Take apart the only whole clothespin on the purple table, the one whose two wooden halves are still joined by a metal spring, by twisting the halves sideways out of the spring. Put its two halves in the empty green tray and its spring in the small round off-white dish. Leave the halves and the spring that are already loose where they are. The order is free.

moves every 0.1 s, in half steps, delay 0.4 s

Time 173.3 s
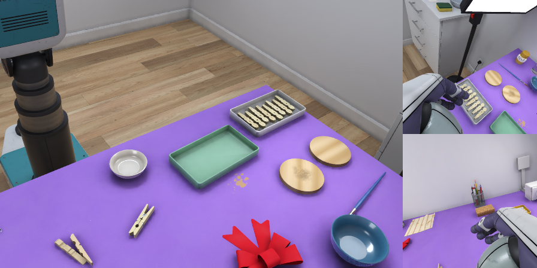C542 R403587342575563521526502403093t515490622i521603619m504605623r487605619l472601598e318623381 L518570464487565425411458480093t515510622i521397619m504395623r487394619l472399598e492568567

hold
Rm500499500
Ri498500500m500485501r500493502l500498501
Ri496500500m500461494r500464501l501481507
Ri495500500m501442477r501442485l504457503
Rm502448466r503439464l509440482
Rm502470470r504461461l509451468
Ri499500500r503483472l507474470
Rm501497493l503492483
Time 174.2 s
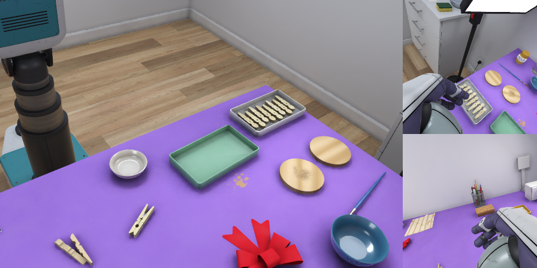C542 R403587342575563522526502403086t515490622i518603619m504578622r487584623l472591603e318623381 L518570464487565425411458480093t515510622i521397619m504395623r487394619l472399598e492568567

Rr500499495
Lm500501500
Rr500500498l501500499 Li498500500m500515501r500508502l500502501
Li496500500m500539494r500536501l501519507
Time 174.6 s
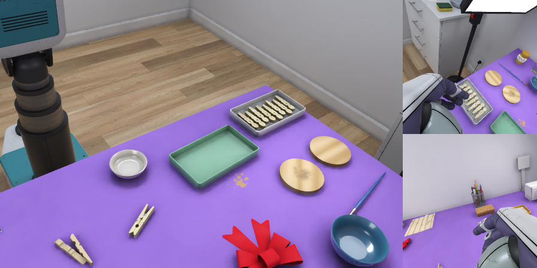C542 R403587342575563522526502403065t515490622i516603619m506537588r491532582l481534575e318623381 L518570464487565425411458480093t515510622i521397619m504395623r487394619l472399598e492568567

Li495500500m501558477r501558485l504543503
Lm502551466r503561465l509560482
Lm502530470r504539462l509549468
Li499500500r503517472l507526470
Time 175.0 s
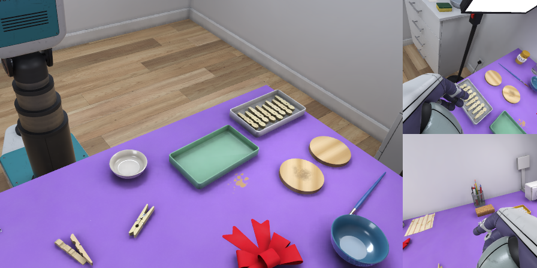C542 R403587342575563522526502403065t515490622i516603619m506536587r491532579l482532571e318623381 L518570464487565425411458480093t515510622i520397619m504404624r487399621l472400599e492568567

Lm501503493l503508483
Lr500501494
R510506503496498504500t500504500i500497501 L501508492500500504500t500496500i500503501r500500497
R526514504491494509500t500508500i500494502 L500520480501498510500t500492500i500506502r500500498l501500499
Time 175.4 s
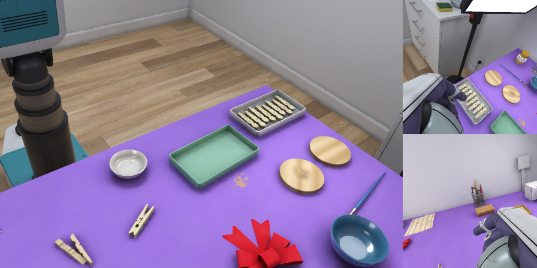C542 R403587342575563522526502403065t515490622i516603619m506536587r491532579l482532571e318623381 L518570464487565425411458480066t515510622i516397619m506462591r491466588l480464582e492568567

R544524506487488515500t500510500i500491503 L501532466503498514500t500490500i500509503
R558532507482484520500t500511500i499490503 L502538458502498518500t500489500i499510503
R565536510480484522500t500511500i499489502 L502542454502496522500t500489500i499511502
R565536510480484522500t500511500i500489502 L502548452504496522500t500489500i500511502
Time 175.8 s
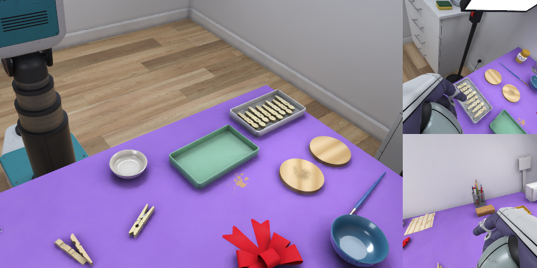C542 R404588342574564521527501404064t515491622i516603619m506536587r491532579l482532571e318623381 L518570464486564425412457480064t515509622i516397619m507463587r491468579l481468571e493568567

R565538510480484522500t500510500i500489501 L503550448504498522500t500490500i500511501
R565538510480484522500t500507500i500490501 L503550446504498524500t500493500i500510501
R565536512478482522500t500506500i500490500 L503550448504496524500t500494500i500510500
R565538512478482522500t500504500i500496500 L501550448504496524500t500496500i500511500
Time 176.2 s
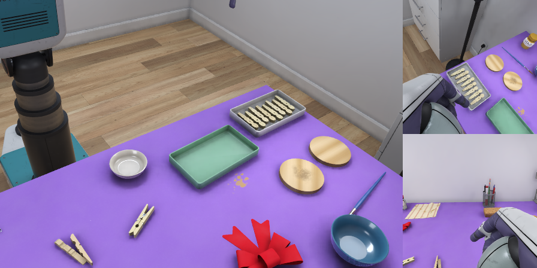C542 R417596344560578519539493408042t515505622i515589622m506536587r491532579l482532571e323620377 L518580454478563426420444477043t515495622i515411622m507463587r491468579l482468571e504579555

R565538512480484522500t500505500i500495500 L501550448502496524500t500495500i500507500
R565538512480484522500t500506500i500496500 L503550448502496522500t500494500i500507500
R565538512480484522500t500500499i500493499 L503550450504496522500t500492500
R565538512480484522500t501512497i502482497m500499497r500499496l501499497 L501550448504496524500t500492500
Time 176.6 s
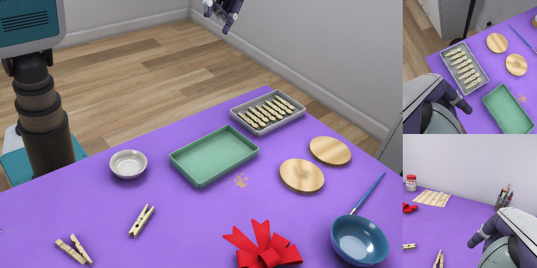C542 R431605345543590512552487416026t515515622i515576623m507536587r491532579l482532571e334619373 L519591442468560427432431473027t515485622i515424623m507463587r491468579l482468571e511591539

R565538512480482522500t500498500i500501500m499500500r500500499l501500500 L501550448502496524500t500499499i500505499
R565538512478482522500t500501501i499505501m500500501l500500501 L503550448502496524500t501492497i502512498m500502497r500501496l501501497
R565540512478484522500t500501501i499505501m500500501r500500501 L501552450504496524500t500498500i500499500m500501500r500500499l501500500
R565540512480484520500t501514497i501488498m500499497r500499497l501500498 L501552450504496524500t500496500i500501500r500500499
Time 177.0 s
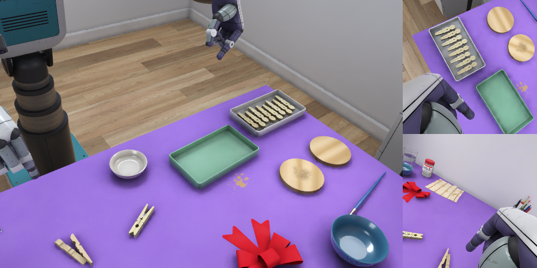C542 R445614348525597502565485425019t515519622i515570623m507536587r491532579l482532571e347619370 L519602431459556428447421470015t515478622i515432623m507463587r491468579l482468571e514599527

R565540514480484520500t500501500i500502500m500501500r500499500l501501500 L501552448504496522500t500492498i500505499m500501497r500501497l501500498
R563540514478484522500m500501501r500500501 L501550448502498522500t501486496i502513497m500502496r500501496l501501496
R565540512478482522500i499509501r500500501 L501550448502496524500t499502501i499494501m500499501r500500501l500500501
R565540512480482522500m500500501l500500501 L503550450504496524500
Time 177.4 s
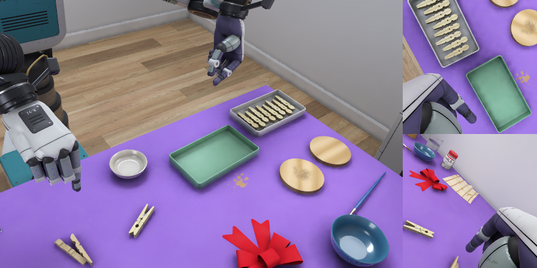C542 R459623350509599489576486437015t515523622i515569623m506536587r491531578l481532570e361618370 L519614419451549428464413466007t516472621i516437622m507465586r491469577l482468569e514606516

R565540514480484522500 L502548452504496520500l500499502
R563540514480484522500 L500542458502496518500t500504501l500499502
R553534511482486518500 L499534466503498516500
R539524508487488513500 L501526472501498512500
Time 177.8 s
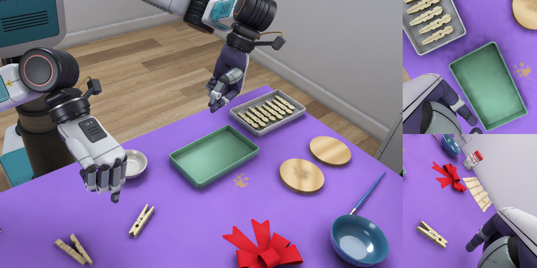C542 R473632352494596473586491450016t515523622i515572623m506537587r491531578l482533570e375617372 L519625407444540427481409464000t515466620i516440622m507465584r492469576l482469568e512612505

R522514506491492507500 L500514482501498508500
R508504503 L499506494
hold
hold
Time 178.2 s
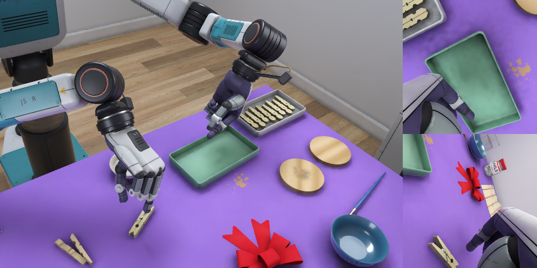C542 R485640353483590459592499460016t515523622i515572623m506537587r491531578l482532570e390615376 L519634399440534427495408461009t515472622i515432623m507464586r491469579l482468570e510615494

hold
hold
hold
R498498502 L500496502
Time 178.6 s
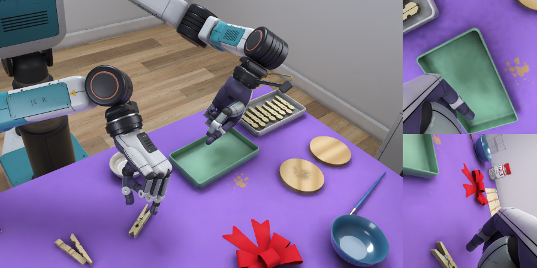C542 R487641354482588456593500462016t515523622i515572623m506537587r491531578l482532570e392614377 L519635397440533427497408461010t515473622i515432623m507464586r491469579l482468571e509616492

hold
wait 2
R499514494
R495528488
R493536483
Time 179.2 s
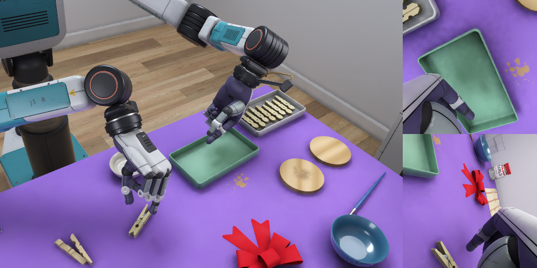C542 R487641354482588456593500462016t515523622i515572623m506537587r491531578l482532570e392615377 L519635397440533427497408461010t515473622i515432623m507464586r491469579l482468571e509616492

R493532483
R495522488
R497514494
hold
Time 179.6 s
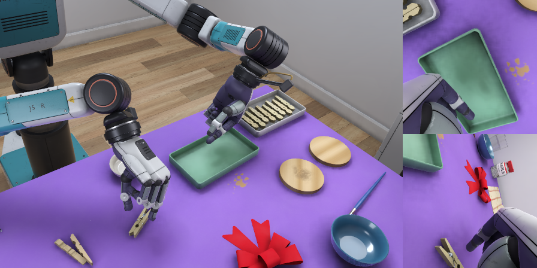C542 R487644353482588456593500462016t515523622i515572623m506537587r491531578l482532570e391616377 L519635397440533427497408461010t515473622i515432623m507464586r491469579l482468571e509616492

R498502500
hold
hold
Rt500504500i500494499
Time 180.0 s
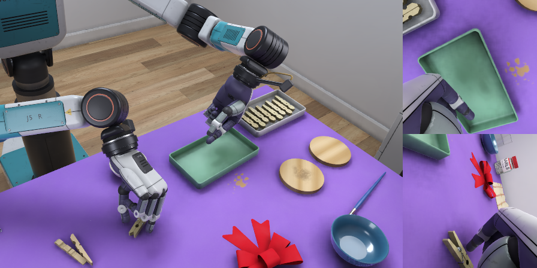C542 R486650350482588456593500462016t515523622i515572623m506537587r491531578l482532570e390618378 L519635397440533427497408461010t515473622i515432623m507464586r491469579l482468571e509616492

Rt500505500i500493499
hold
Rt501505500i500499500
Rt501505500
hold
Rt502505500
Rt502505500i500499500
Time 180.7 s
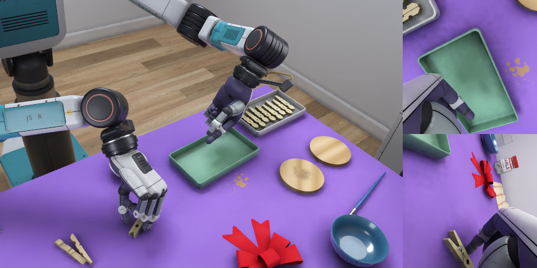C542 R485650350482588456593500462010t514526622i515566622m506537587r491531578l482532570e390618378 L519635397440533427497408461010t515473622i515432623m507464586r491469579l482468571e509616492

Rt502505500
Rt502506500
Ri500499500
Rt501505500i500499500
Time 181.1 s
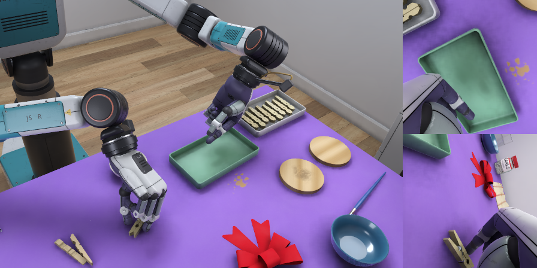C542 R485650350482588456593500462006t513530622i515567623m506537587r491531578l482532570e390618378 L519635397440533427497408461010t515473622i515432623m507464586r491469579l482468571e509616492

Rt501506500i500498500
hold
Rt502506499i500497499
Rt502504498i500498500r500500499
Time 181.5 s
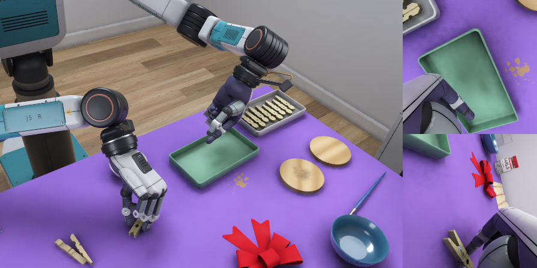C542 R485650350482588456593500462002t513534622i515565623m506537587r491531578l482532570e390618378 L519635397440533427497408461010t515473622i515432623m507464586r491469579l482468571e509616492

Rt503509496i501493499m500499498r500500497l501500499
Rt504514494i502488497m500498496r500499496l501499496
Rt503515494i502485497m500498496r500499496l502499496
Rt503515494i502485496m500498496r500499496l502499496
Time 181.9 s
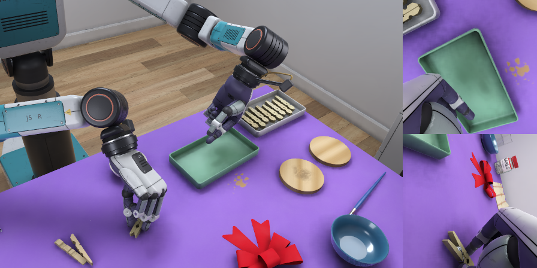C542 R485650350482588456593500462000t513537623i515564623m506537587r491531578l482532570e390618378 L519635397440533427497408461010t515473622i515432623m507464586r491469579l482468571e509616492

Rm500498496r500499496l502500496
Rm500498496r500499496l501499496
Rm500498496r500499496l501499496
Rm500499496r500499496l500499496
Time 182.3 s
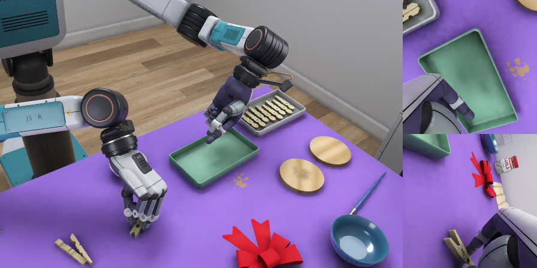C542 R485650350482588456593500462000t513539622i516563622m506536584r492530575l483531566e390618378 L519635397440533427497408461010t515473622i515432623m507464586r491469579l482468571e509616492

Rm501499496r500499496
Rm501499496r500499496l500500498
Rm500499496r500499496l500501498
Rm500499496r500500496
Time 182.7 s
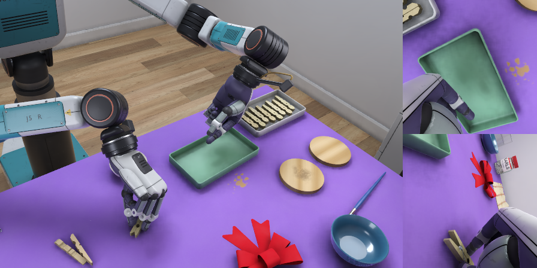C542 R485650350482588456593500462000t513539622i516563622m506534582r492529571l484530562e390618378 L519635397440533427497408461010t515473622i515432623m507464586r491469579l482468571e509616492

Rm500499496
R500500500m500499496
Rm500499496r500501498
Rm500499496r500501498
Rm500500497r500501498
Rm500500498
Rl501500500
hold
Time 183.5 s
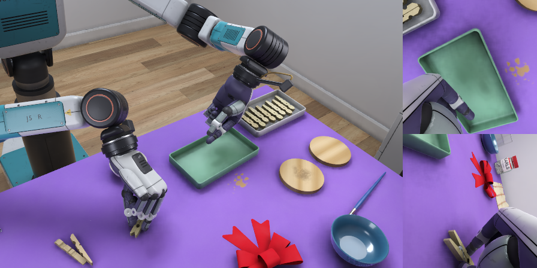C542 R485650350482588456593500462000t513539622i516563622m507532572r492529565l483531557e390618378 L519635397440533427497408461010t515473622i515432623m507464586r491469579l482468571e509616492

hold
hold
hold
hold
hold
hold
Rt503514494
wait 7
Rt503514495
hold
hold
hold
R502478504e503484494 L500504498
R507456509502498500500 L500508498
R524446526508492499500 L498508498
R540452550514486497500 L498508500
R549460561514484495500 L500510498
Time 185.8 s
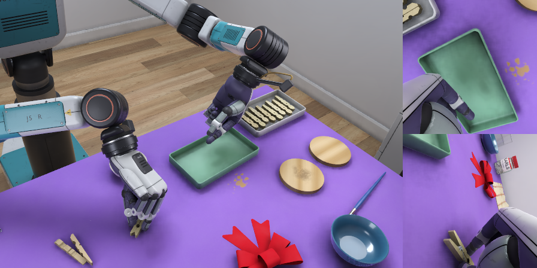C542 R485650350482588456593500462000t513538622i516563622m507533570r492529564l483531556e390618378 L519635397440533427497408461010t515473622i515432623m507464586r491469579l482468571e509616492

R550470563516482495500 L500508498
R552484565518480496500
R554494567516480495500
R554508565516482495500
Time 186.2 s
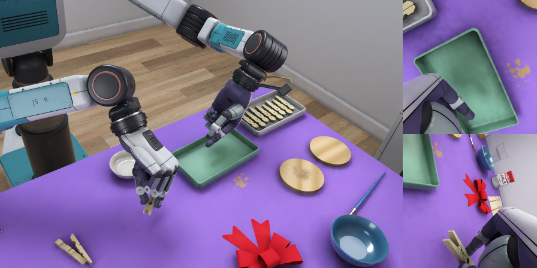C542 R491641356486591461595501468000t513538622i516563622m507533570r492529564l483531556e394613378 L519637397440533427497408461010t515473622i515432623m507464586r491469579l482468571e508616492

R551518561516482495500
R538520548512486495500 L500500500
R525514532508490497500
R512506517
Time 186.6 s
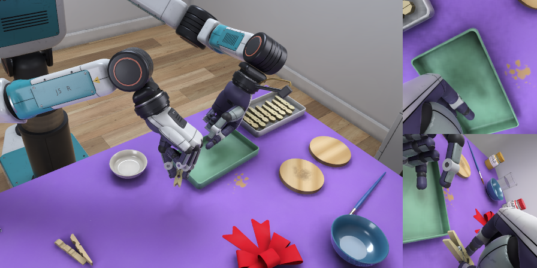C542 R502637370493595471598501482000t513538622i516563622m507533570r492529564l483531556e403612383 L519638396440533427497408461010t515473622i515432623m507464586r491469579l482468571e508617491

hold
hold
hold
hold
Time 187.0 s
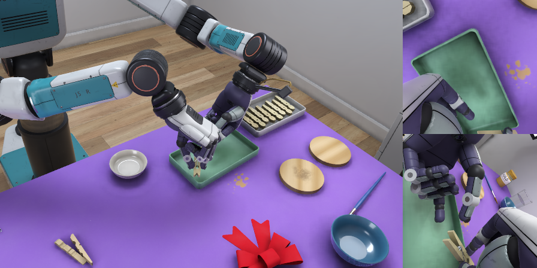C542 R512641381498598480600500493000t513538622i516563622m507533570r492529564l483531556e409613388 L519638396440533427497408461010t515473622i515432623m507464586r491469579l482468571e508617491

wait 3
Rt503514495
hold
hold
R498502500 L494502499498498500500
R498506500 L486508495494496501500
R496508500 L483512490492494501500
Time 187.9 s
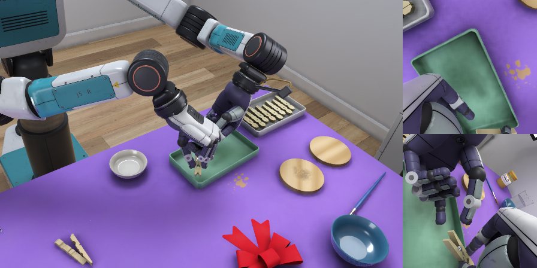C542 R512641382499598480600500493000t513538622i516563622m507533570r492529564l483531556e409613389 L519638396440533427497408461010t515473622i515432623m507464586r491469579l482468571e508617491

R496506500 L481512490492492501500
R496504500 L483510490
L487506489498496500500
L491504489
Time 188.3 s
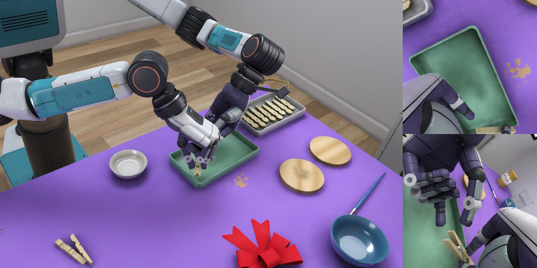C542 R512642382499598480600500493000t514538622i516563622m507533570r492529564l483531556e409613389 L518639396441531426498407463010t515473622i515432623m507464586r491469579l482468571e508618492

hold
hold
R500498500502500500500
Ri502485496
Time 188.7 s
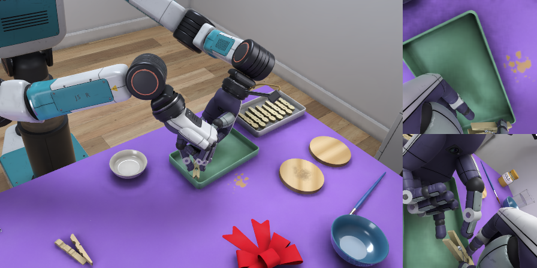C542 R511643382499598480600500493000t514538622i516563622m507533570r492529564l483531556e408614389 L515641393444528422500406466010t515473622i515432623m507464586r491469579l482468571e506622494

hold
hold
hold
hold
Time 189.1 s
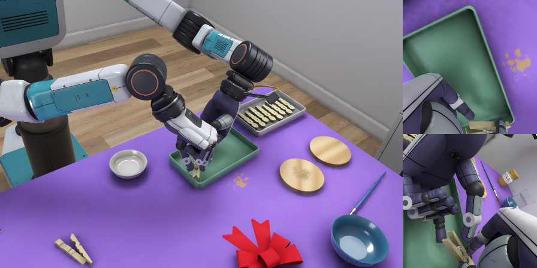C542 R511643382499598481600500493000t514538622i516563622m507533570r492529564l483531556e408614389 L514641392445528422500406466010t515473622i515432623m507464586r491469579l482468571e506622493

hold
Lt500499500i500501500
L500500500t500496500i501505499
Lt500495500i501506499
L500500500t500495500i500503500
Lt500495500i500499500
Lt500496500
Lt500496500i500501500
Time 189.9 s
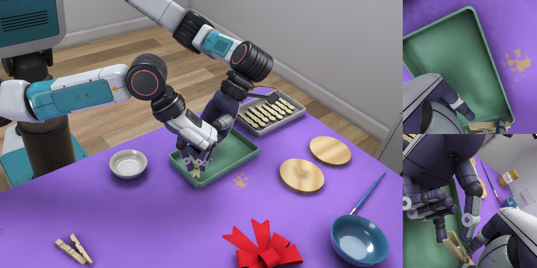C542 R511643382499598481600500493000t514538622i516563622m507533570r492529564l483531556e408614389 L514642392445528422500406466006t515471622i516436622m507464586r491469579l482468571e506622493

Lt500496500i500499500
Lt500496500
Lt500496500i500501500
Lt500496500i500499500
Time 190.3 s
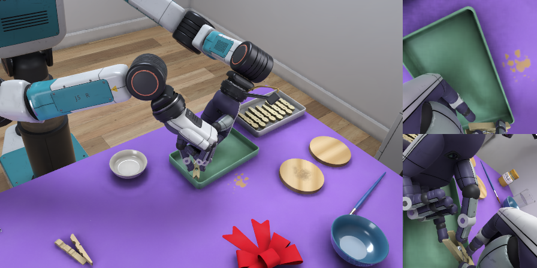C542 R511643382499598481600500493000t514538622i516563622m507533570r492529564l483531556e408614389 L514642392445528422500406466000t515465622i516436622m507464586r491469579l482468571e506622493

Lt500495500
Li500501500
Li500499500
Lt500496499
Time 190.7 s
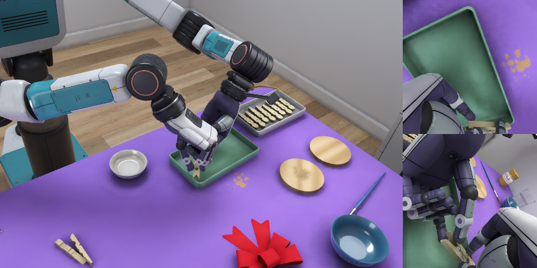C542 R511643382499598481600500493000t514538622i516563622m507533570r492529564l483531556e408614389 L514642392445528422500406466000t515461622i516436622m507463587r491469579l482468571e506622493

Rt502514494 Li500501500
Rt502514495 Li500499500
hold
Li500501500
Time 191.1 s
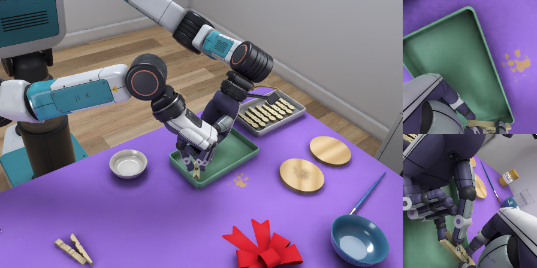C542 R511643382499598481600500493000t514538622i516563622m507533570r492529564l483531556e408614389 L514642392444528422500406466000t515460623i516436622m506463587r491469579l482468571e506622493

Li499500500
hold
Lt499498499i500502500
Li501504500
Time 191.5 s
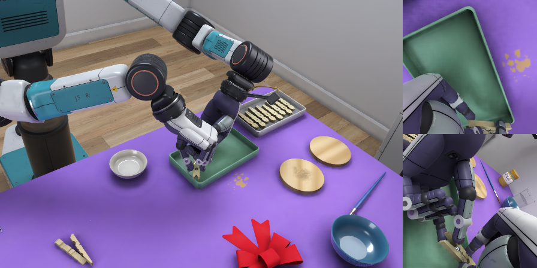C542 R511643382499598481600500493000t513538622i516562622m507533570r492529564l483531556e408614389 L514642392444528422500406466000t516460623i516435622m506463587r491469579l482468571e506622493

Li501505499
Lt500498499i501505499
Lt501490496i501507499r500500499l501500500
Lt503477489i503519494m500502496r500501496l501501497
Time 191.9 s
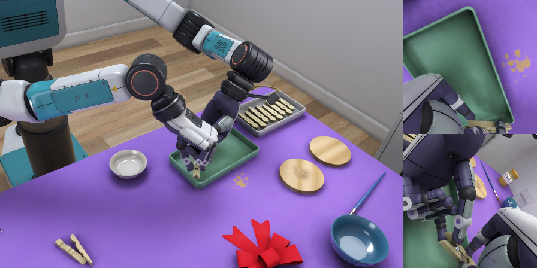C542 R511643382499598481600500493000t513538622i516562622m507533570r492529564l483531556e408614389 L514642392445528422500406466000t515460623i516436622m506463587r491469579l482468571e506622493

Lt505466480i506530487l502501496
Lt505465479i506533485m500502496r500501496
Lm500502496r500501496l502501496
Lm500502496r500501496l501501496
